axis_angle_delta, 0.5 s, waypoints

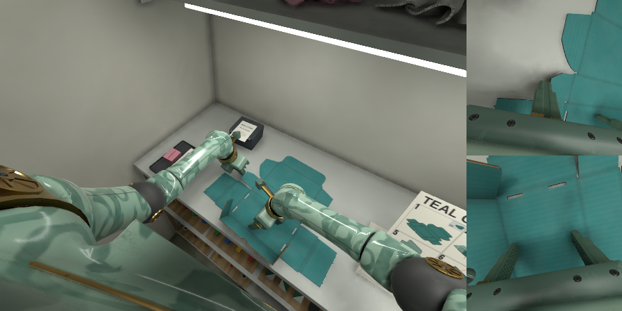R 397 110 867, 6 33 -94, 98 -18 0, 87. L 521 250 884, 30 -29 -91, -17 -95 24, 0. Base. Camera 87 39 1550, 56 32 -76, 50 -87 0

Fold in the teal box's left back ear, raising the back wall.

right position: -0.2 0.0 -1.0; rotation: -0.17 -0.04 0.98 0.4; gripper: 8.7
left position: -0.9 -4.9 1.8; rotation: -0.98 0.21 -0.01 8.9
base: 0.0 0.0 0.0
